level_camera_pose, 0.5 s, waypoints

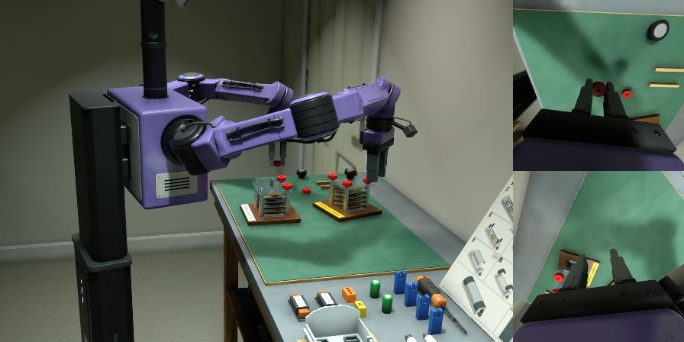R 320 497 1558, 0 100 0, -53 0 -85, 42. L 75 571 1910, 0 100 1, 100 0 6, 23. Base. Camera 673, 0 30 95, 100 -2 0
R580624640500600500447500415042 L519643727500600501600500506023 B500500500

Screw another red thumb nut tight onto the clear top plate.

L513639711500600500556500583013
